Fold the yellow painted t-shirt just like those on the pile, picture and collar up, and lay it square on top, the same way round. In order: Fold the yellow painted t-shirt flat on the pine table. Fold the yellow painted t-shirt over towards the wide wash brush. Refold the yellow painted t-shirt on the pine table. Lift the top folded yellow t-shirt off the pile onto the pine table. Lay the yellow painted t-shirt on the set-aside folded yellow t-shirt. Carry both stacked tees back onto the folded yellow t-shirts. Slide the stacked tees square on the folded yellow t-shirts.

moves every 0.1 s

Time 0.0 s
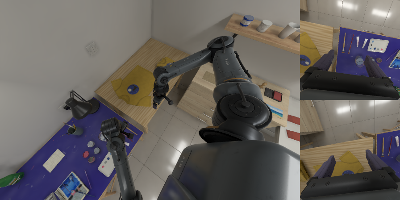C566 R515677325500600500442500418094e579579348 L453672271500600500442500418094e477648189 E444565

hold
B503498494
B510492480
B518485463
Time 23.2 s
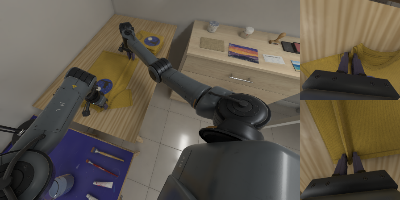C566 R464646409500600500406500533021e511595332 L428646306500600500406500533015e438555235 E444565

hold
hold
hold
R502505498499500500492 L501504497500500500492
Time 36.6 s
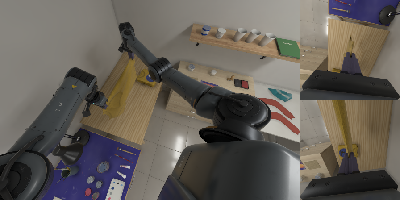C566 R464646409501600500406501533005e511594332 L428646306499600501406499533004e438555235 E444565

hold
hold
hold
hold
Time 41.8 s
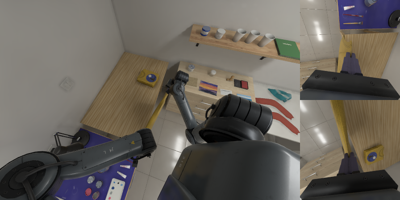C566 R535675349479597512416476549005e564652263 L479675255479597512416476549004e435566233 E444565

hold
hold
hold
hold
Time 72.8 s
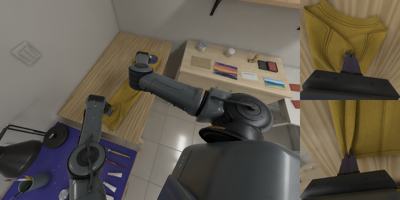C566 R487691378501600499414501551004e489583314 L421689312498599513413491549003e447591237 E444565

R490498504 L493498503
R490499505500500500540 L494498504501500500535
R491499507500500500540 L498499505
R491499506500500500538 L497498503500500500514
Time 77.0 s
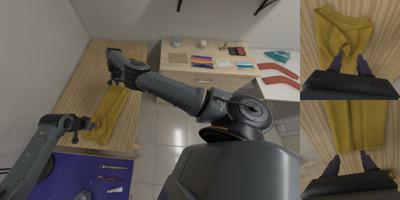C566 R442674365500600500404500529064e486577311 L399674285494598517404489528044e412577206 E444565

hold
R499500499
hold
hold
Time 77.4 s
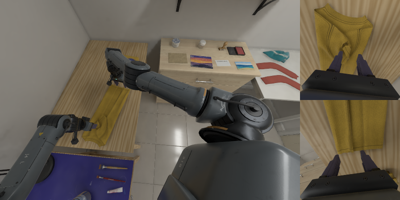C566 R441674365500600500404500529064e486578312 L398674284494598517404489527044e412577205 E444565

hold
L505502499498500500460
L511504498497500501460
L515506498496500502460
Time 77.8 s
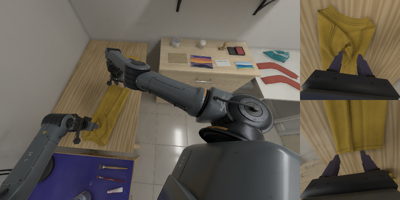C566 R441674365500600500404500529064e486578312 L400675284493599515404489527044e412577206 E444565

L516507498494500501500
L517507499494500501500
L517506498495500501465
L515506497495500501500
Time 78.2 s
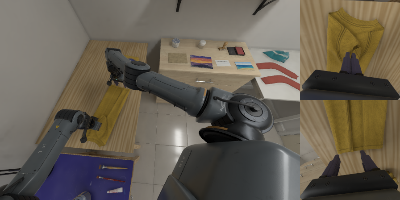C566 R441674365500600501404500529064e486578312 L409679283491599506405490528000e415578211 E444565

L512506498496500501500
L506508500498500501500
L502511500
L500515500
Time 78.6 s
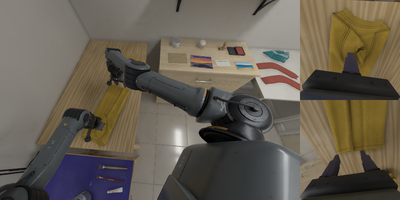C566 R441674365500600500404500529064e486578312 L411683283490599503405489529000e418581214 E444565

L500516500
L500515500
L500513500
L496507501
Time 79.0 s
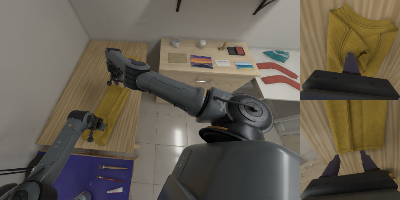C566 R441674365500600500404500529064e486577312 L411689283490599503405490529000e420585215 E444565

L493502502
L490500503
L489500503
L488500503
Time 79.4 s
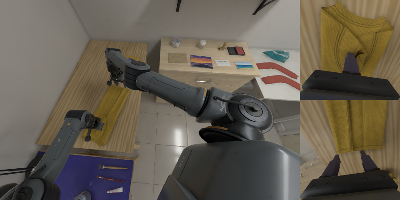C566 R441674365500600501404500529064e486577312 L406689284490599503405490529000e421585217 E444565

L487501504
L486501504
L486500504
L486500504
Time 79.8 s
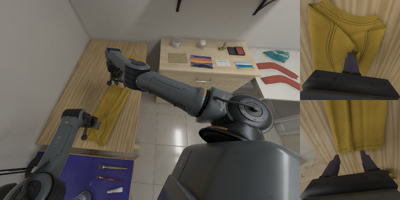C566 R441674365500600501404500529064e486577312 L401689285490599503405490529000e423586220 E444565

L486501504
L486501504
L487500504
L488501503
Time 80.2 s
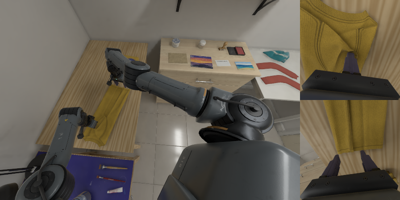C566 R441674365500600501404500529064e486578312 L394690288490599504405490529000e428588224 E444565

L488501503
L490501503e518508515
L491499503e517507513
L494493500e501498503
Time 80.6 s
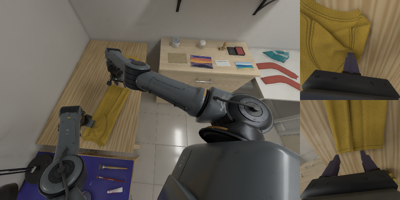C566 R441674365500600501404500528064e486578312 L390690289490599503405490529000e435591229 E444565

L496486497e484488492
L495481495e477483487
L496479495e479482486
L498480496e483484488
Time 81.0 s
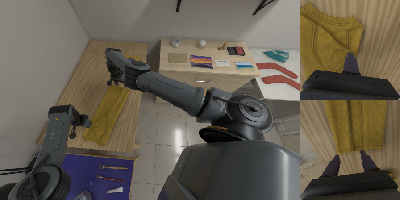C566 R441675365500600500404500528064e486578312 L389682287490599503405489529000e427585224 E444565

L499484497e487487492
L500491497
hold
L500500500
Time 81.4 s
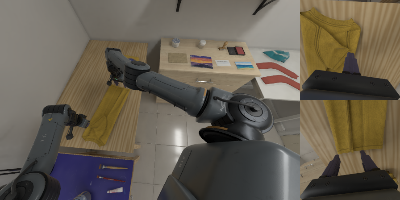C566 R441674365500600500404500529064e486577312 L388678286490599504405489529000e423581221 E444565

hold
R500500500500499500530 L500500500500500500532
R501501497500494500500 L499500499499503500500
R502502493500488500500 L499500498499506500500
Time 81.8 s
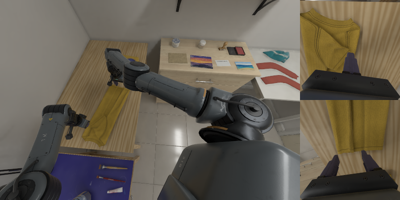C566 R441674364500600501402500522077e485578311 L388678286490599503406490532000e424581222 E444565

R502503492500486500500 L499500497500507500500
R502503492500486500500 L498500496500508499500
R502503493500486500500 L499500497499509499500
R502502493500486500500 L499500498499509500500
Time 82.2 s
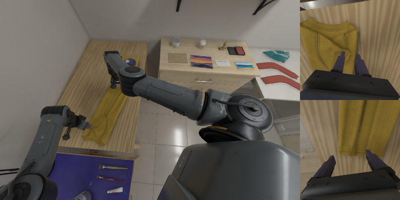C566 R442676361500600501400500500094e482578305 L388678284491600503411491544032e422580220 E444565

R503502493500486499500 L499500497500510500500
R502502492500486499500 L498499496500510500500
R502503491500486500500 L498499496499510500500
R502503492500486500500 L499500496499511499500
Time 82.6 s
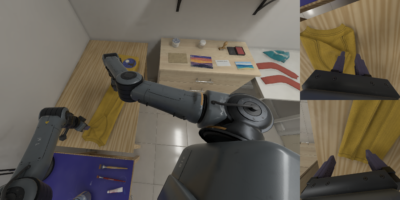C566 R443677357500600501402500478094e480579300 L387678283492600504419491557032e421579219 E444565

R502503493500486500500 L499500496499511499500
R502502493500486500500 L498500496499511500500
R502502492500486500500 L498500496499512500500
R502502492500486500500 L498499495499512499500
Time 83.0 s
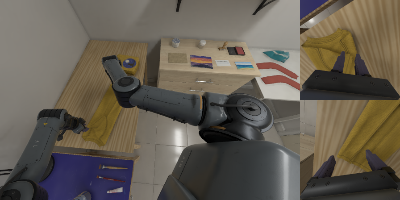C566 R444678354500600501410500457094e478581295 L386678281494600504430493571032e419577217 E444565

R502502493500486500500 L498499496500512499500
R502503493500486500500 L498500496500512500500
R502503492500486500500e496498494 L498500495499513500500
R502502492500486500500e496492494 L499499495499513499500
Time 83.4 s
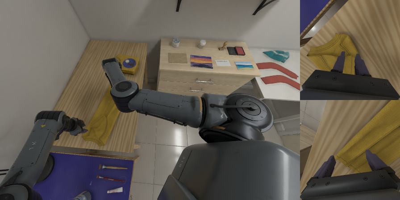C566 R445679351500600500419500441094e477582291 L385677279495600504443494582032e418576216 E444565

R502501494500486500500e497487495 L499500496499512499500
R502503493500486500500e497482498 L498500496499512500500
R502503492500486500500e497480500 L498499496500513500500
R502502492500486499500e498484500 L498499495499513500500
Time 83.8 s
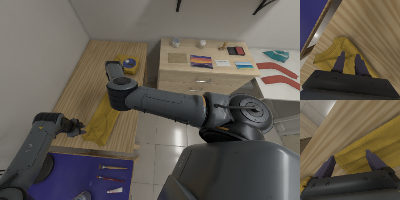C566 R446680347500600500436500423094e476574290 L384677277496600504463495593032e417574214 E444565

R502502492500486499500e498487500 L498500495499512499500
R502502492500486500500e499487498 L498500496499512499500
R502502492500486500500e499489498 L498500495499512500500e498500498
R502502492500486500500e499491498 L498499496500512500500e496501496
